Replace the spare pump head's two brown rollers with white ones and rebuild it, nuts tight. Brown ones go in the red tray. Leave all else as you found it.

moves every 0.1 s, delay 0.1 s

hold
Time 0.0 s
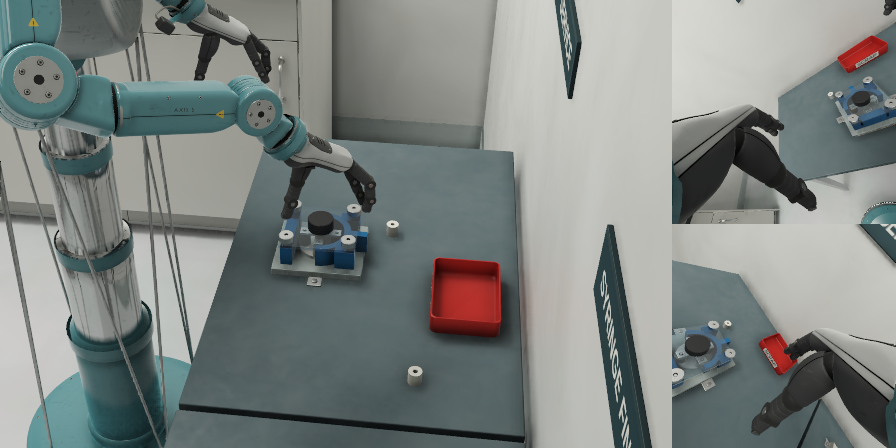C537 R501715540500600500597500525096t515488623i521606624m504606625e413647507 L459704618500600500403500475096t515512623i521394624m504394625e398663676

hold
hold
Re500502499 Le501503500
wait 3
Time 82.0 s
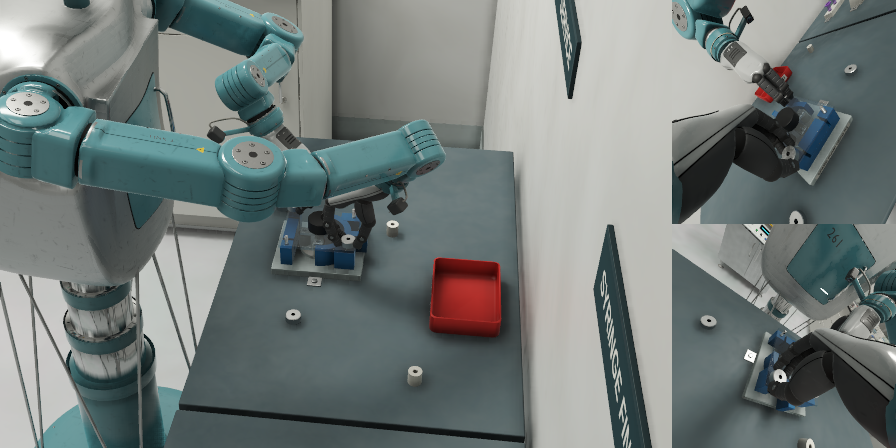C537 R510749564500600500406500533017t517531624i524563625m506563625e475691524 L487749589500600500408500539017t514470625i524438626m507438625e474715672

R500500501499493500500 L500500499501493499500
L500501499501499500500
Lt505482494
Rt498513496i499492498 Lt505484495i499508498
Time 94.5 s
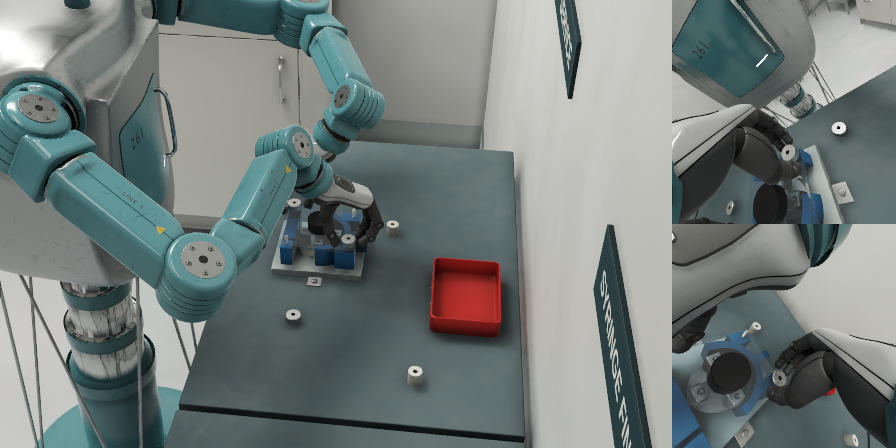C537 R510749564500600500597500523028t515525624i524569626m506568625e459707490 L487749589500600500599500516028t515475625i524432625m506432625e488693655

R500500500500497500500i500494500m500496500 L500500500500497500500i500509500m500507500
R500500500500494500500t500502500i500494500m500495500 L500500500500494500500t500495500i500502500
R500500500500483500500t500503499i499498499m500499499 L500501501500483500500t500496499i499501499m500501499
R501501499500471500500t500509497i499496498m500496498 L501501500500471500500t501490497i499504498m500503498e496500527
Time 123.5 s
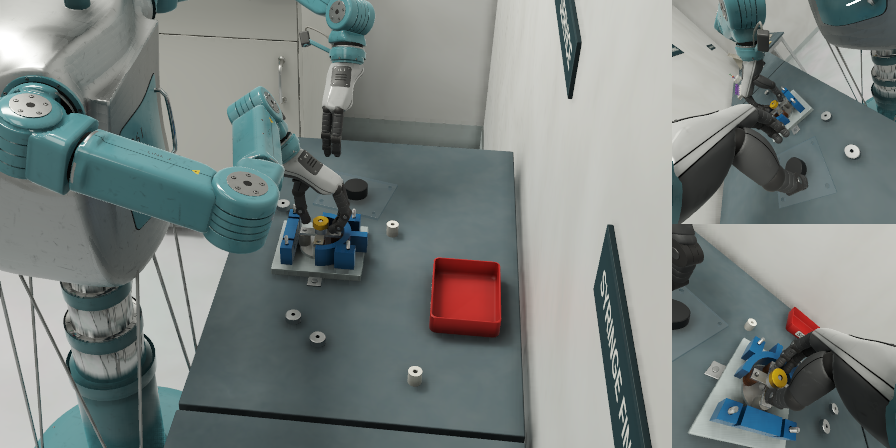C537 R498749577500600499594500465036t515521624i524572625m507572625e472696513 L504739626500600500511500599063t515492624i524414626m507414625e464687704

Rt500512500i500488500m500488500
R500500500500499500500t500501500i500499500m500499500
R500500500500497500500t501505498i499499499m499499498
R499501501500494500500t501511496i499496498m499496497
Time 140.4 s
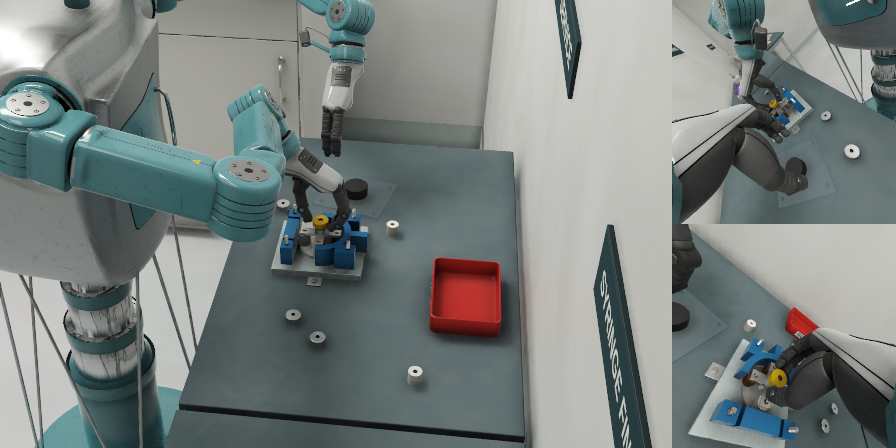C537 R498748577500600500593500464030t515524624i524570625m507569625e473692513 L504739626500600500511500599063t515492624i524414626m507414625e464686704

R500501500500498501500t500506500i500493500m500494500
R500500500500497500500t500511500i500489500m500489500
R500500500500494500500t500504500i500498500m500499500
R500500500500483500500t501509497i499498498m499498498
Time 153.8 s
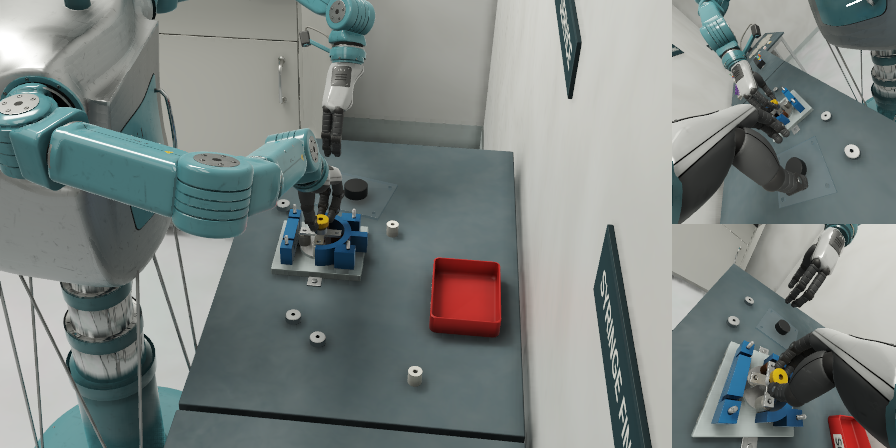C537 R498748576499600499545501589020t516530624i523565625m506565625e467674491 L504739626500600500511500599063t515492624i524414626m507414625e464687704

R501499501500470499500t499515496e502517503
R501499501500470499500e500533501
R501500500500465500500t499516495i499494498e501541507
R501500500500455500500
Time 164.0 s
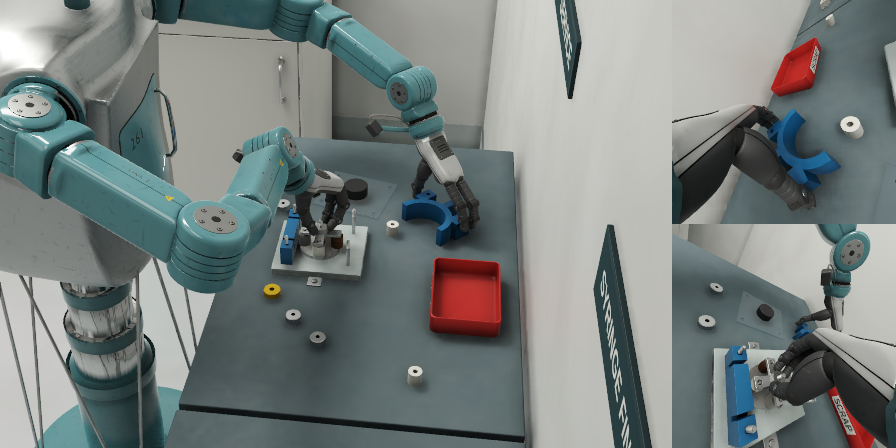C537 R498752576499600500578501562014t515533623i524562625m507562624e464694490 L551760600500600500438500579096t515514621i522378613m504379616e485695667

Ri499493498 Lt499510494i500501501
Lt501505497i500503502
hold
L500497500
L500489500
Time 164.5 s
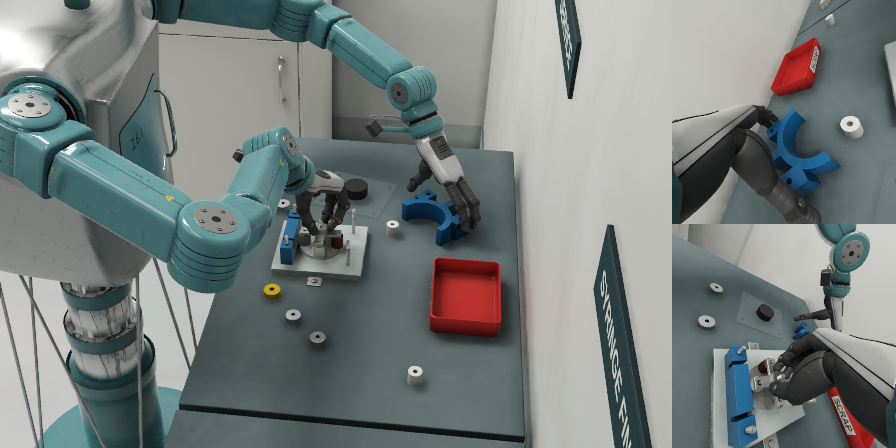C537 R498752576500600500578501562014t515533624i524561625m506562624e464694490 L551760600500600500438500579096t515527614i521378614m504378615e485695667

R500497500 L499482499500501500500
R500491500 L496478498500503500500
R501482500 L487481495500509500500
R501472500 L472489488500520500500
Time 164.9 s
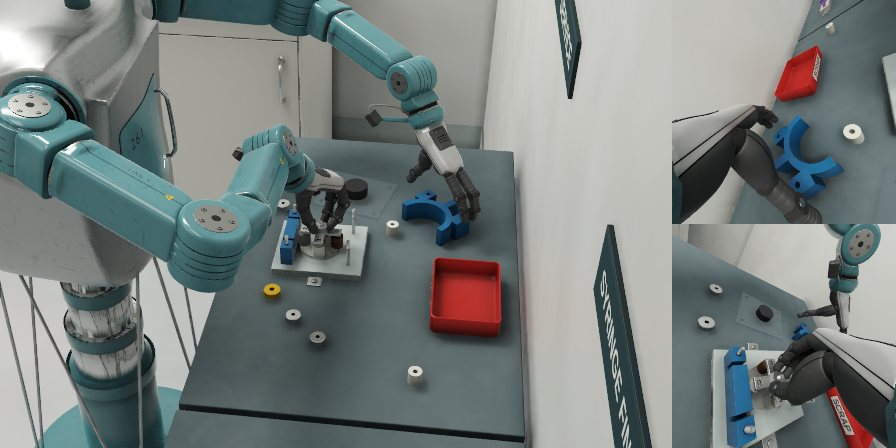C537 R498750576499600500578501562014t515533624i524561625m506562624e464693490 L550754600500600500440500580096t516528614i521379614m504378615e485692668

R502470496 L461497482500528500500
R504479485 L459501482500530500500e499503500
R508491471 L466504485500525501500
R513497457e479491470 L478510490500516501500
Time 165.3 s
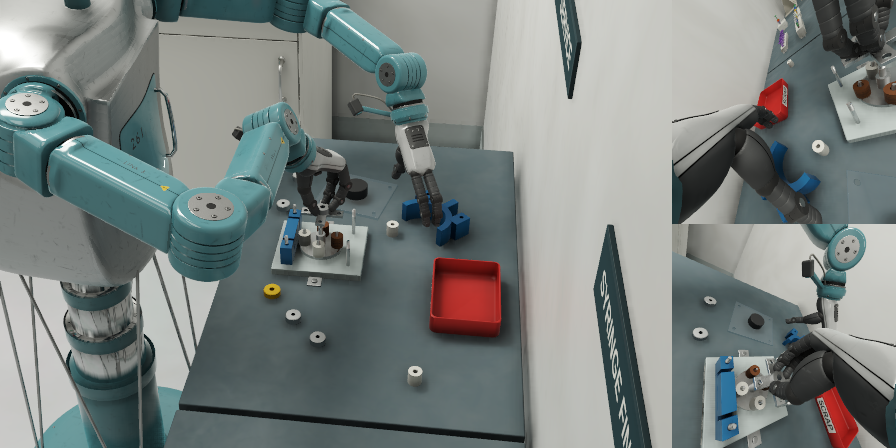C537 R499740574500600500578500562014t515533624i524561625m506562624e464687487 L536751593501600500471500596096t516528614i522379614m504378615e485693670

R517501447e473491465 L490513495500507501500
R518505442e470494467
R517514446e472500473 L500502500
R513529456e479509483
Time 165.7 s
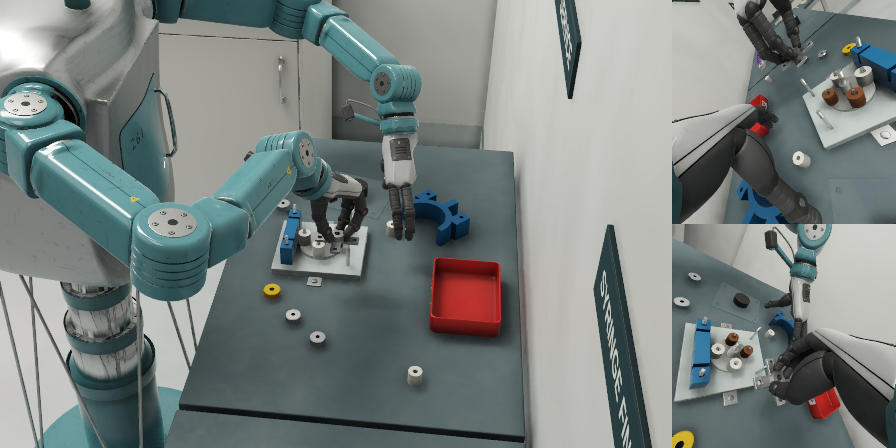C537 R506740553500600500578500562014t515533624i524561625m506562624e454684473 L530754590500600500486500599096t516528614i522379614m504378615e485695669

R510541469e487515492
R505544483e494518499
R502537494e499516503
R500527500e501512503
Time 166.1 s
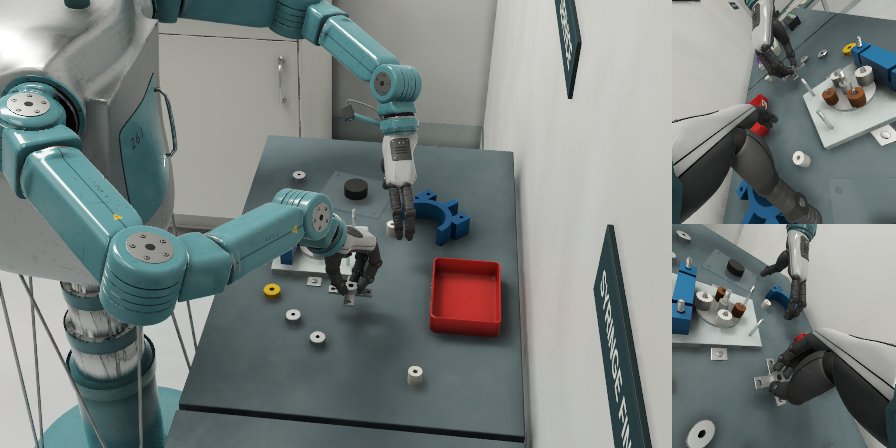C537 R511755539499600500578501562014t515533624i524561625m506562624e448689469 L530754591500600500486500599096t516528614i522379614m504378615e485695669

R500515501
R500506500
hold
hold
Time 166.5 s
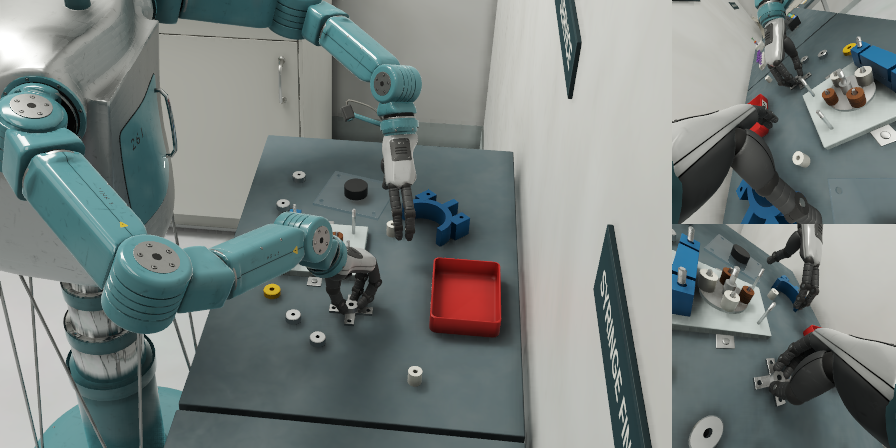C537 R511762539500600500578500562014t515533624i524561625m506562624e448693470 L530754591500600500486500599096t516528614i522379614m504378615e485695669

hold
R499502500 Li500500501
Lt500498501i500503503m500502501
Lt503493505i501509507m501506505
Lt500488508i502513509m502511508
Lt498487507i502512507m502513508
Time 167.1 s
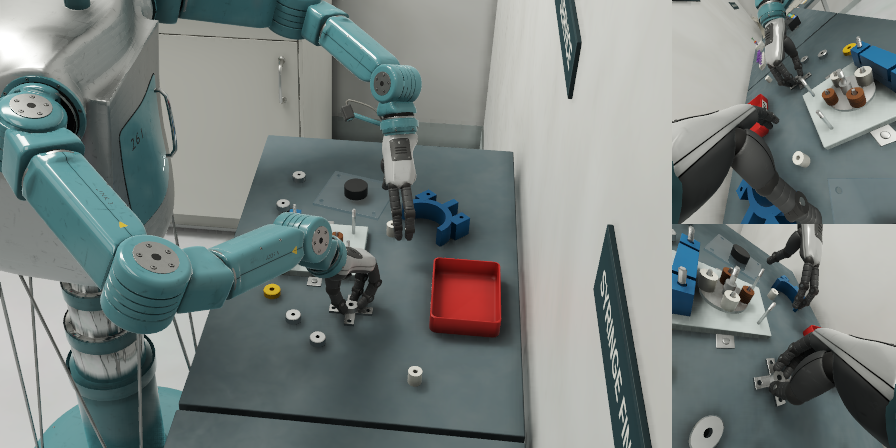C537 R511762539500600500578500562014t515533624i524561625m506562624e448693470 L530754591500600500486500599096t516525616i522382617m504380617e485695669

Lt499491504i501508504m501510505
Lt500495502
Lt500498501
hold
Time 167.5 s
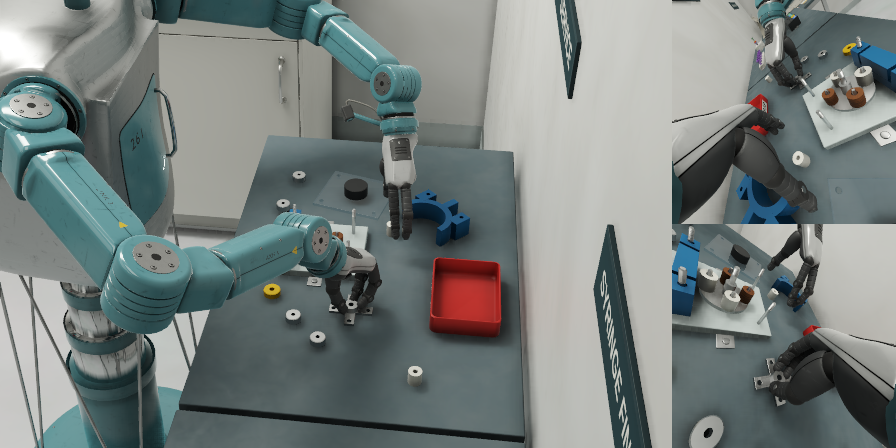C537 R511762539500600500578500562014t515533624i524561625m506562624e448693470 L530754591500600500486500599096t516513623i524394624m506393625e485695669

Rt501509498i499496499m500497499 Lt500491501i500504501m500505500
Rt500501500i500499500m500499500 Lt500488501i500510501m500511500
Rt500499500i500501500m500501500 Lt500488501i500512501m500513500
Rt500499500i500502500m500502500 Lt500488500i500512500m500513500
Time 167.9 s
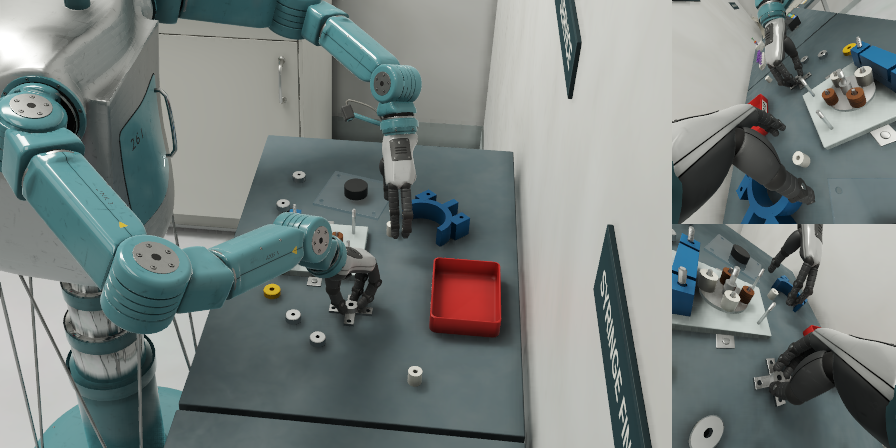C537 R511762539500600500578500562015t515532624i524561625m506562624e448693470 L530754591500600500486500599090t515505624i523399625m506399625e485695669

Rt500499500i500503500m500502500 Lt500488500i500511500m500512500
R500502500500500500500t500498500i500504500m500503500 Lt500488500i500511500m500512500
Rt500496500i500505501m500504500 Lt500488500i500511500m500512500
Ri500506501m500503500 Lt500489500i500511500m501512500
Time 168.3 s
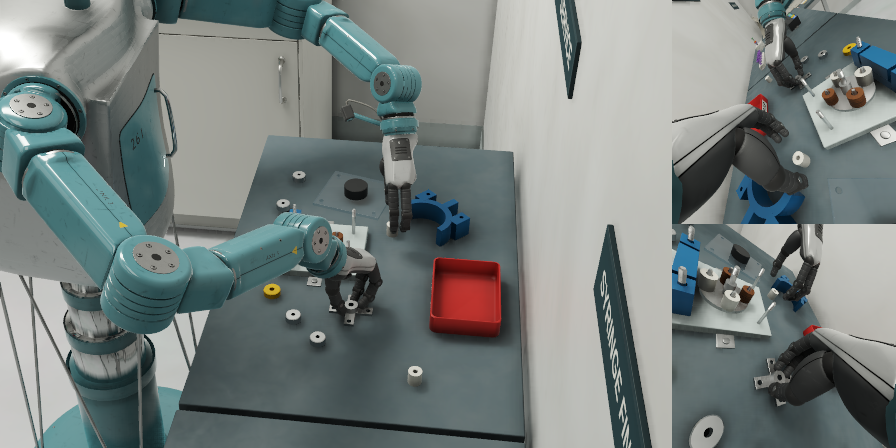C537 R511762539500600500578500562019t515530624i524563624m506564624e448693470 L530754591500600500486500599060t515490624i523415626m506415625e485695669

Rt500498500m500501500 Lt500490500i500512500m501511500
Ri501506501 Lt500499500i500501500m500501500
Rm500499500 Li500501500m500501500
Ri501505501 Lt500497500i500503500m500503500
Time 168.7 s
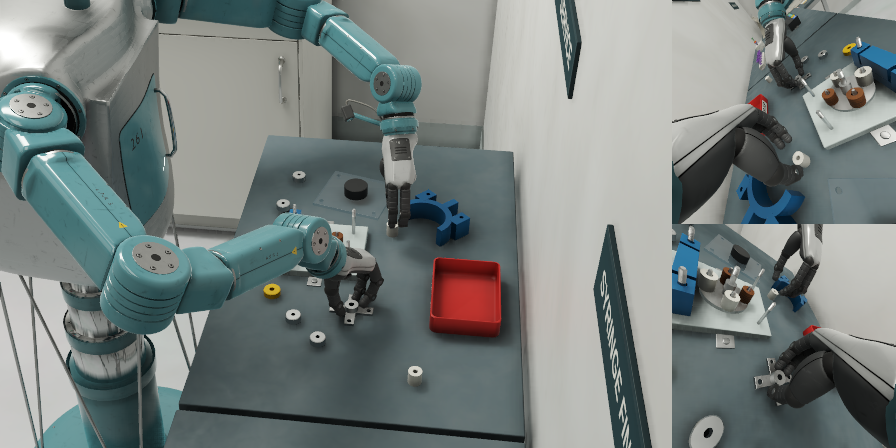C537 R511762539500600500578500562024t515527624i523566625m506567624e448693470 L530754591500600500486500599037t515479625i523427626m507427625e485695669

Ri501505501 Lt500495499i500504499m500503499
Lt500499500i500502500m500501500
Lt500499500i500501500m500501500
Lt500493499i500504500m500503500
Lt499500500i500501500m500499500
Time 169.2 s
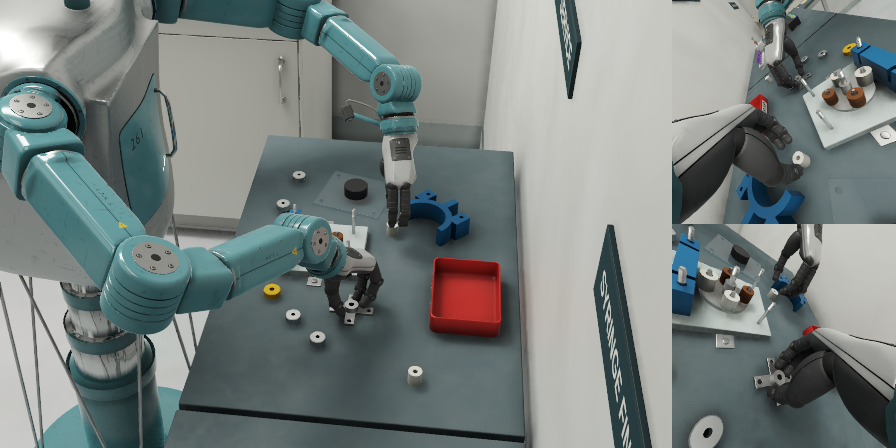C537 R511762539500600500578500562025t515527624i524567625m506566624e448693470 L530754591500600500486500599034t515478624i523429625m507429625e485695669

Lt499500500m500500501
Lt500502500
Lt500501500m500501500
R499499500
R499492500
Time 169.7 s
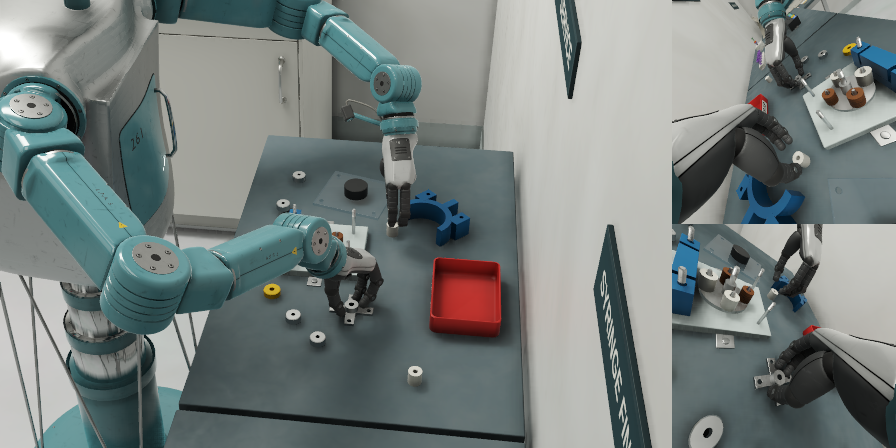C537 R511762539500600500578500562025t515527624i524568625m506566624e448693470 L530754591500600500486500599031t515476624i523430625m507430625e485695669

R500480501i500501501
R500463505500498500500t501499500i499498500m500501501
R499455515500493500500m501502501
R496458530500486500500t500498500
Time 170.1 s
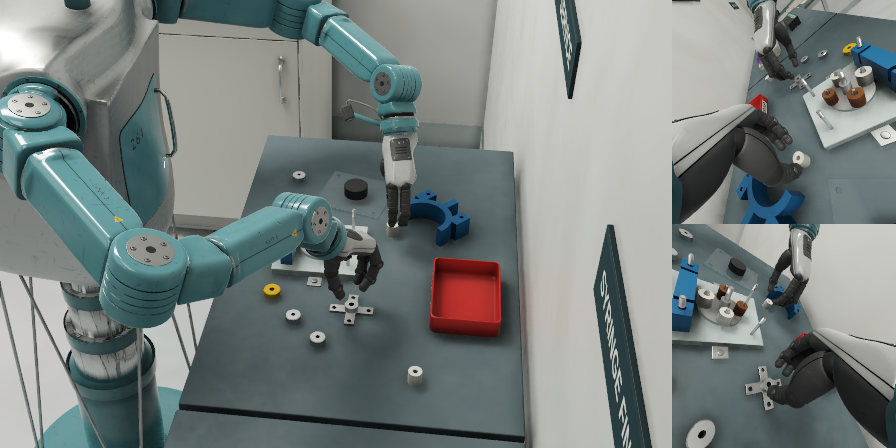C537 R510751540500600500577500564027t515527624i524570626m506567625e448689469 L530754591500600500486500599031t515476624i523430625m507430625e485695669

R494469545500480500500t500499500e524485519
R493483555500476500500m500501500e530491528
R493495556500475500500
R494500552500477500500
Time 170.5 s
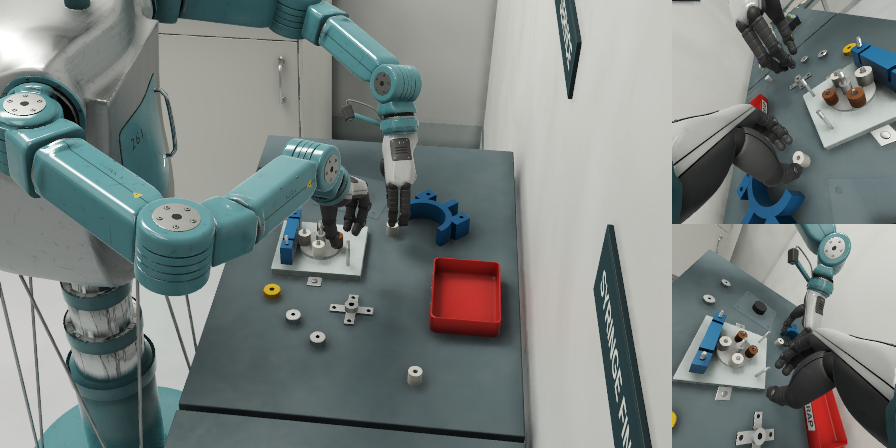C537 R508740560500600500554500584028t515525624i524569626m506568625e456683476 L530754591500600500486500599031t515476624i523430625m507430625e485695669

R495505542500481500500
R496514526500488500500
R498523513500494500500
R499530504
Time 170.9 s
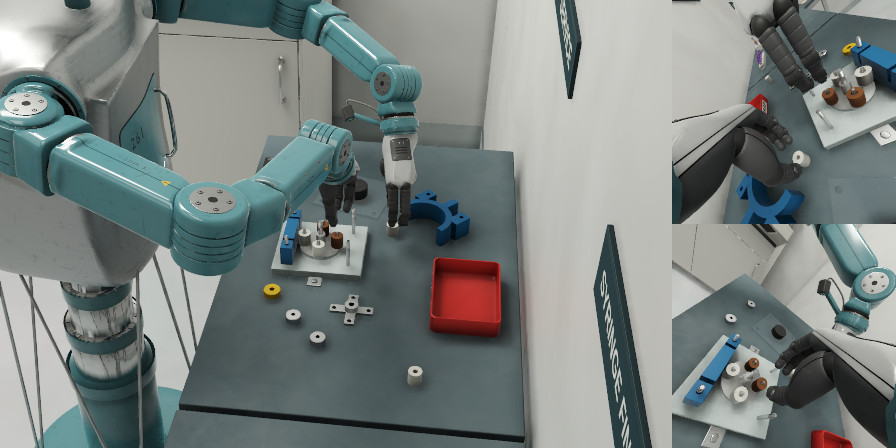C537 R505744575500600499533501594028t515525624i524569626m506568625e465686489 L530755591500600500486500599031t515476624i523430625m507430625e485695669

R500531501
R500524500e499510502
R500515500e499505501
Re500502501
